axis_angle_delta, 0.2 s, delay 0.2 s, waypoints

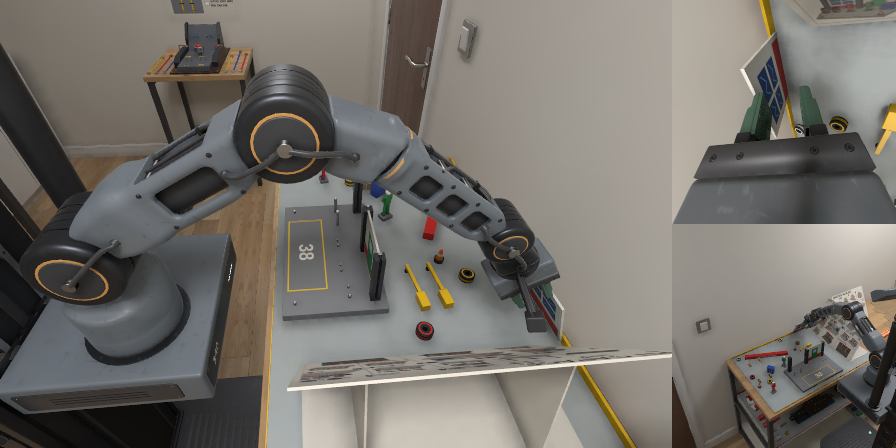R 724 -2 113, 57 0 -82, -82 1 -57, 36. Base. Camera 347 -345 609, 7 74 -67, 100 -9 1

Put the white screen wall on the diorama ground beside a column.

position: 2.0 0.0 0.1; rotation: 0.01 -1.00 0.07 6.0; gripper: 3.6
base: 0.0 0.0 -0.1
